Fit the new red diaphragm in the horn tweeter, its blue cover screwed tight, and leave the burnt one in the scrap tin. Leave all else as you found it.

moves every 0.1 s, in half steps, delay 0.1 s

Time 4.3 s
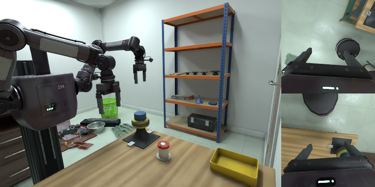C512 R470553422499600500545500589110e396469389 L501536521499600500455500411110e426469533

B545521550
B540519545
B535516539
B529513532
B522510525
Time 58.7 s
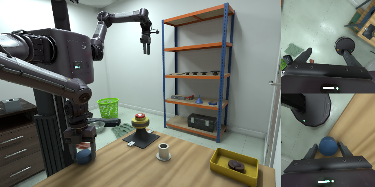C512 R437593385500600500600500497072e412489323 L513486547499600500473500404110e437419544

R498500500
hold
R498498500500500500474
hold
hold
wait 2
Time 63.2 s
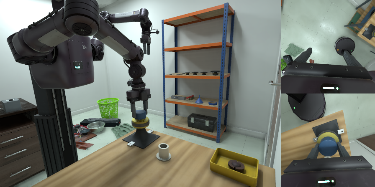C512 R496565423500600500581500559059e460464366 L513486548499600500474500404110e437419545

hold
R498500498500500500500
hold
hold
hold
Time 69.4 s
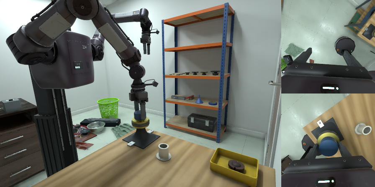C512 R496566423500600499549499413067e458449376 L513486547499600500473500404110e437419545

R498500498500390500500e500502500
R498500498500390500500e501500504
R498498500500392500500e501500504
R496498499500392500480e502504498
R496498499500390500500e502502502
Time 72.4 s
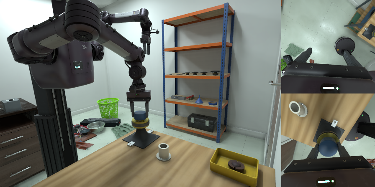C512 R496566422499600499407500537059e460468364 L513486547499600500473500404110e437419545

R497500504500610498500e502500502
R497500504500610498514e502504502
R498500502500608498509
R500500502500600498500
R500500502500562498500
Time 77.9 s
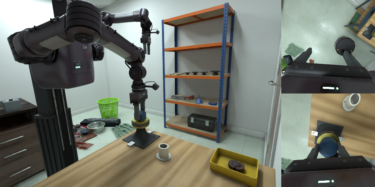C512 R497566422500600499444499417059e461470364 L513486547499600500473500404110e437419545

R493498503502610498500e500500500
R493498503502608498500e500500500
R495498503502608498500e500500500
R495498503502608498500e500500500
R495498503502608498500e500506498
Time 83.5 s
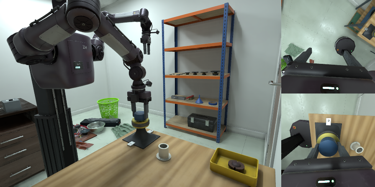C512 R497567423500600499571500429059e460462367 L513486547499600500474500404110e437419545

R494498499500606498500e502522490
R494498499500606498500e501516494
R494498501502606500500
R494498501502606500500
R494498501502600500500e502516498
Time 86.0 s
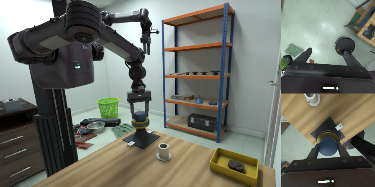C512 R496567423500600500402500479059e461469365 L513486548499600500474500404110e437419545

R497498495500524500500
hold
hold
hold
R496498499500504500515
hold
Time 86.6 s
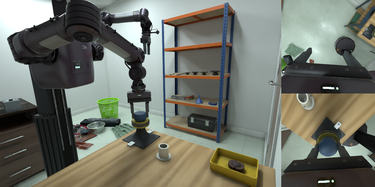C512 R496567423500600500400500490059e460469365 L513486547499600500474500404110e437419545

hold
hold
hold
hold
R498496498500502500511
R498482498
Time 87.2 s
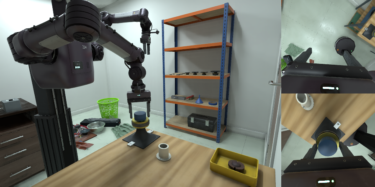C512 R496567423500600499400500492081e460469365 L513486548499600500473500404110e437419545

R498462498e495470503
R498440500e491444509
R498424500e486436510
R496420499e480434509
R496426499e480442509
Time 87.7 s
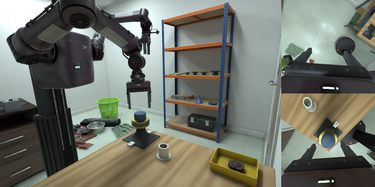C512 R496550423500600499400500492085e457455365 L513486548499600500473500404110e437419545

R498444498e487462508
R498464498
R498484498
R498494498
hold
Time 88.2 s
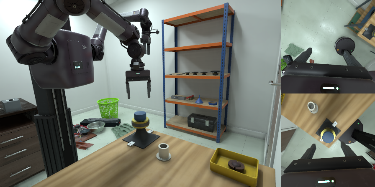C512 R496542423500600499400499492085e454449366 L513486547499600500473500404110e437419545

hold
hold
hold
hold
hold
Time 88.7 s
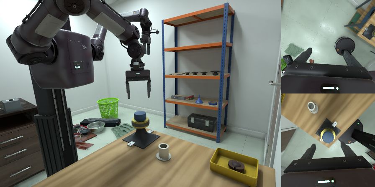C512 R496542423500600499400499492085e454449366 L513486548499600500474500404110e437419545

hold
hold
hold
hold
hold
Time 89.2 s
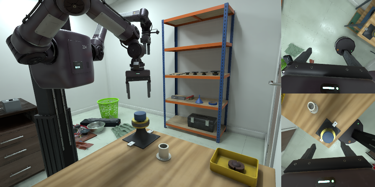C512 R496542423500600499400499492085e454449366 L513486547499600500473500404110e437419545

done
